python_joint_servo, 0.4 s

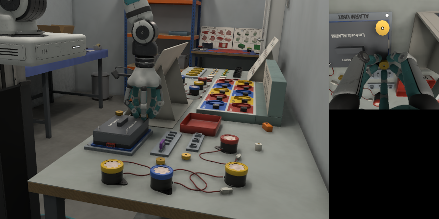R joints -5 30 129 0 21 -29, 454 35 872, 0 0 -100, 82 57 0, 31, tips 0 -24 147, 22 -7 146, 13 19 147, -14 19 146, -23 -7 147. Torso joints 734. Base. Camera 761 -900 1168, -24 93 -28, 97 26 4
arm.servo_j([-0.089, 0.527, 2.247, -0.006, 0.363, -0.506])
arm.gripper.move(0.031)
arm.move_thumb(0.000, -0.024, 0.147)
arm.move_index(0.022, -0.007, 0.146)
arm.move_middle(0.013, 0.019, 0.147)
arm.move_ring(-0.014, 0.019, 0.146)
arm.move_little(-0.023, -0.007, 0.147)
torso.move(0.734)
base.move(0.000, 0.000, 0.000)

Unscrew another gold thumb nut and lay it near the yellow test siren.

arm.servo_j([-0.091, 0.530, 2.244, -0.015, 0.369, 0.235])
arm.gripper.move(0.020)
arm.move_thumb(0.000, -0.018, 0.147)
arm.move_index(0.018, -0.006, 0.147)
arm.move_middle(0.010, 0.014, 0.147)
arm.move_ring(-0.011, 0.015, 0.147)
arm.move_little(-0.017, -0.005, 0.147)
